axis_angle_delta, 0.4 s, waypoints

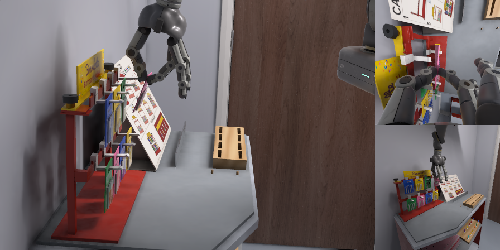R 627 -108 304, 22 -16 -96, -93 26 -26, 0, tips 0 -12 175, 30 95 176, 0 9 177, -30 95 177. Base. Camera 775 1270 564, -17 -95 -27, -99 17 4

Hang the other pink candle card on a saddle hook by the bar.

position: 1.8 -0.3 0.0; rotation: 0.27 0.85 0.45 0.2; gripper: 0.1; thumb: 0.0 0.9 -0.4; index: 0.0 0.0 0.0; middle: 0.0 -1.3 -0.5; ring: 0.0 0.0 0.0
base: 0.0 0.0 0.0
